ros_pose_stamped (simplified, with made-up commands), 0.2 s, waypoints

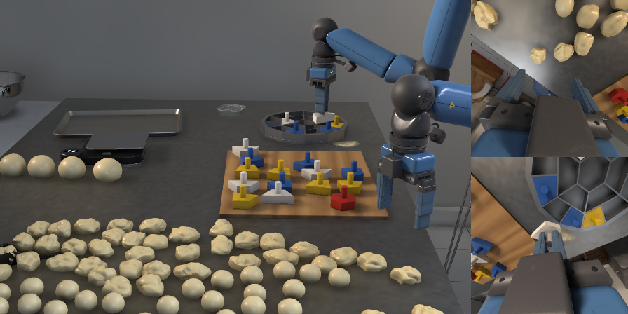R 279 -529 114, 1 1 -100, -81 -59 -1, 14. L 591 178 122, 0 0 -100, 0 -100 0, 94. Base. Camera 1429 1078 644, -45 -83 -33, -88 47 0
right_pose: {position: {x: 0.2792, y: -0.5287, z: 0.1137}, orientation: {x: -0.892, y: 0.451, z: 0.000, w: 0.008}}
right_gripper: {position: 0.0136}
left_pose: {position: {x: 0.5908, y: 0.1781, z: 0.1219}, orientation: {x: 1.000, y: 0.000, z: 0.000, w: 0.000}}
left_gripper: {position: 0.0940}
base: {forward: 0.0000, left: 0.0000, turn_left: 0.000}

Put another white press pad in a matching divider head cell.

right_pose: {position: {x: 0.2635, y: -0.5748, z: 0.1132}, orientation: {x: -0.864, y: 0.503, z: 0.000, w: 0.002}}
right_gripper: {position: 0.0066}
base: {forward: 0.0000, left: 0.0001, turn_left: 0.000}
